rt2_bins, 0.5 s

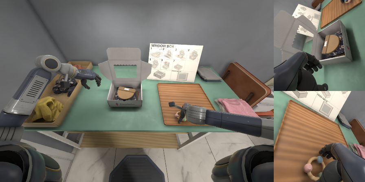R 394 -289 26, -1 0 -100, 86 -52 -1, 88, tips 15 -5 125, 21 98 125, 4 98 125, -13 99 122, -28 99 105. L 521 273 166, 16 9 -98, -49 87 0, 43, tips 15 -18 125, 21 -76 126, 4 -76 126, -12 -76 122, -27 -78 110. Base. Head 0 49. Camera 111 0 584, 66 0 -75, 0 -100 0

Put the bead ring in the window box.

0 128 128 124 128 128 128 71 128 137 128 128 118 128 128 118 128 128 119 128 128 122 131 128 128 128 128 128 128 142 128 128 128 128 128 128 128 128 128 128 128 128 128 128 128 128 128 128 128 128
